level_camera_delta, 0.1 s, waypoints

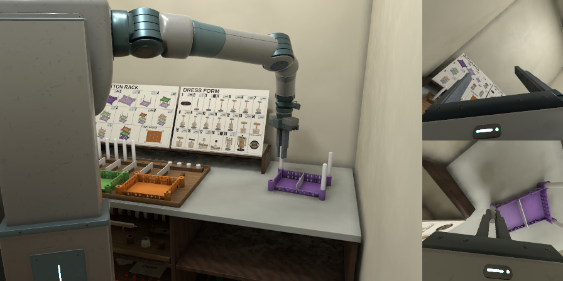R 294 519 1540, 0 100 0, 55 0 -84, 15. L -584 277 1452, 37 -37 85, 38 -78 -50, 128. Base. Camera 624, 0 28 96, 100 0 0

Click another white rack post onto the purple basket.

R500499499500500499485 L499500499500500500500 B500500500
